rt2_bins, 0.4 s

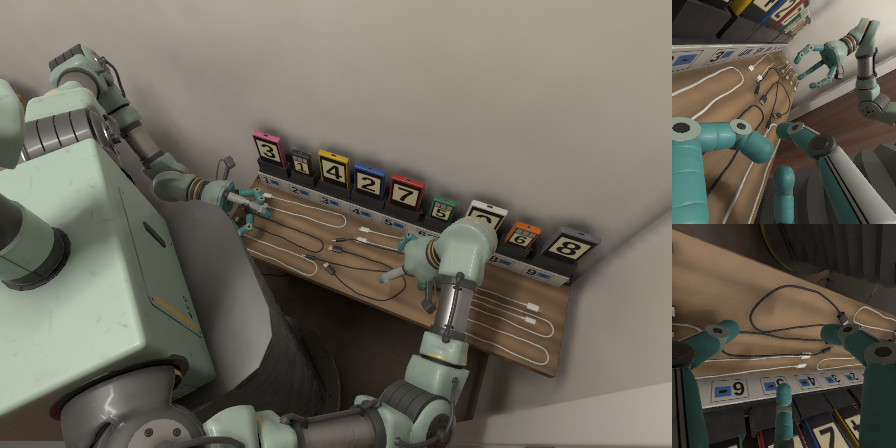R 471 -36 892, -23 32 -92, -45 80 40, 88, tips 0 -57 147, 42 24 147, -44 25 147. L 260 232 894, 71 -69 -16, 5 -18 98, 10, tips 0 -1 147, 16 -9 109, -17 -10 108. Base. Camera 236 -283 1705, 17 45 -88, 89 -44 -5

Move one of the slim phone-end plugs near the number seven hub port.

0 147 111 126 126 128 120 158 128 138 126 117 122 117 139 122 117 128 128 128 128 128 128 238 128 128 128 128 128 128 128 128 128 128 128 128
